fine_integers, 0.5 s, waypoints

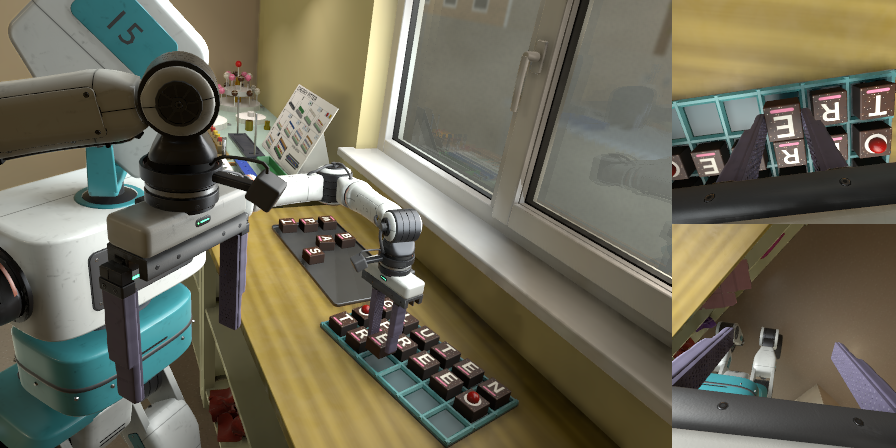R 401 -183 369, 0 0 -100, 0 -100 0, 128. L 427 345 68, 1 -1 -100, -91 42 -1, 45. Base. Camera 717 -503 726, -41 81 -42, 87 49 10
40072,-18252,36923,-31412,9,7,12800,42713,34522,6781,-16957,26429,-135,4486,0,0,0

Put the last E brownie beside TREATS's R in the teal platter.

40053,-18273,36933,-31410,11,7,12800,42798,34705,4213,-16964,26440,1,4469,-4,-5,-3
